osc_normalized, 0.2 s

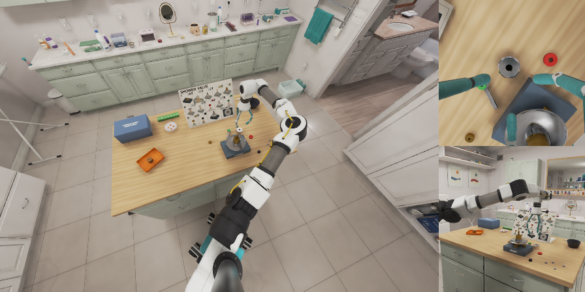R 290 -754 1017, 0 1 -100, -80 59 1, 72, tips 0 -43 200, 36 21 199, -37 21 200. Base. Head -59 58. Camera 55 -72 1838, 27 -45 -85, -85 -52 0

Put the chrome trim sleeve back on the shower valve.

[0.014, -0.045, -0.241, -0.006, -0.006, 0.094, 0.17, 0.000, 0.000, 0.000, 0.000, 0.000, 0.000, 0.000, 0.000, 0.000, 0.000, 0.000, 0.000, 0.000, 0.000]
